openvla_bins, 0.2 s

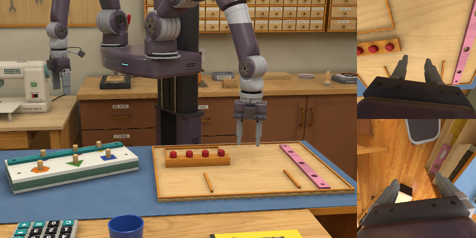R -461 -121 1663, 0 96 27, 60 22 -77, 94. L 211 66 1275, -1 96 27, 98 6 -19, 44. Base. Camera 501, 0 -96 -27

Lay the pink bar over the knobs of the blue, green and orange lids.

128 128 128 128 128 128 255 164 126 135 128 113 125 121 128 128 128
